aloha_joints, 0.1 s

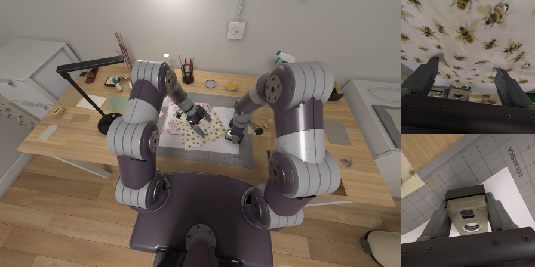R joints -13 19 26 109 -9 30 -45, 380 -133 36, -4 -9 -99, -92 40 0, 56. L joints -4 34 28 90 53 49 -143, 430 32 22, -14 -59 -80, 97 -23 0, 94. Torso joints 575. Base. Camera 7 8 684, 49 6 -87, 13 -99 0
[-0.062, 0.589, 0.494, 1.578, 0.919, 0.850, -2.493, 1.00, -0.228, 0.326, 0.456, 1.908, -0.165, 0.517, -0.788, 0.60, 0.575, 0.000, 0.000, 0.000]

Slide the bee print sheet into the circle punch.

[-0.064, 0.590, 0.501, 1.578, 0.928, 0.837, -2.508, 1.00, -0.243, 0.331, 0.453, 1.898, -0.182, 0.536, -0.746, 0.49, 0.575, 0.000, 0.000, 0.000]
